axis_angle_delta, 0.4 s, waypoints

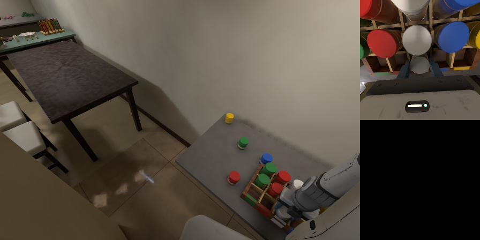R 341 -127 63, 0 0 -100, -31 -95 0, 47. Base. Camera -2 184 773, 64 30 -71, 42 -91 0

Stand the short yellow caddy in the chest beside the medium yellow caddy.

position: 0.0 0.0 -0.1; gripper: 6.4
base: 0.0 0.0 0.0
